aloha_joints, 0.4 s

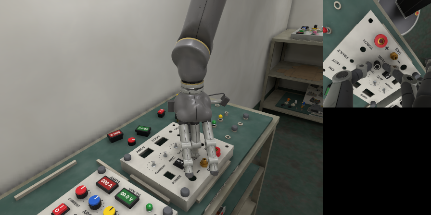R joints 0 42 10 124 -20 20 -120, 469 74 86, -3 4 -100, -72 70 5, 28, tips 0 -26 176, 30 124 157, 0 25 178, -30 122 159. Torso joints 941. Base. Camera 179 510 501, 60 -65 -48, -75 -66 -5
[0.007, 0.727, 0.173, 2.163, -0.342, 0.344, -2.088, 0.18, 0.000, -0.026, 0.176, 0.030, 0.124, 0.157, 0.000, 0.025, 0.178, -0.030, 0.122, 0.159, 0.941, 0.000, 0.000, 0.000]

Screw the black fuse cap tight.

[0.087, 0.752, 0.287, 2.143, -0.649, 0.425, -2.611, 0.18, 0.000, -0.026, 0.176, 0.030, 0.124, 0.157, 0.000, 0.024, 0.178, -0.030, 0.126, 0.156, 0.941, 0.000, 0.000, 0.000]
